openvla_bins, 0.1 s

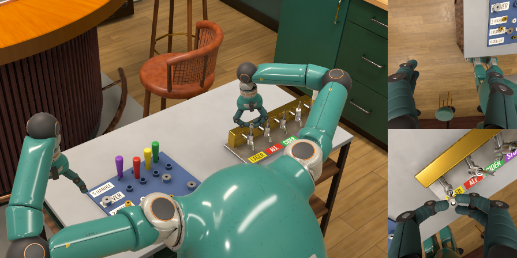R 211 -11 1970, 13 77 63, 99 -16 -1, 10, tips 0 -15 130, 12 12 131, -12 12 131. L -359 181 1409, -3 78 62, 87 -29 40, 126, tips 0 75 145, 12 -74 147, -12 -74 147. Base. Camera 1335, 4 -78 -62

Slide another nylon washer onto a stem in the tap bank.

128 132 131 128 128 128 0 128 128 128 128 128 128 128 128 128 128 128 128 128 128 128 255 128 128 128 128 128 128 128 128 128 128 128 128
